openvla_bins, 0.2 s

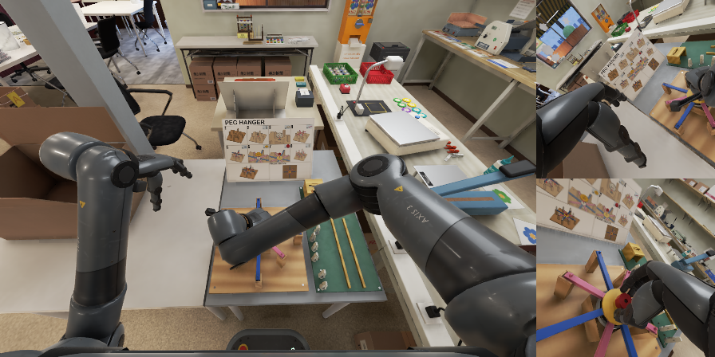R -36 173 692, 4 64 77, 71 -56 43, 33, tips 17 22 123, 26 70 124, 6 72 125, -13 42 58. L -254 27 530, -1 67 74, -33 70 -63, 96, tips 17 13 122, 29 -106 123, 6 -107 125, -18 -107 121. Base. Head 0 49. Camera 758, 0 -66 -75

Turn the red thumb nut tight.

128 128 128 128 124 123 97 128 128 128 128 129 128 128 128 128 128 128 130 128 128 128 128 128 128 255 128 128 128 128 128 128 128 128 128 128 128 128 128 128 128 128 128
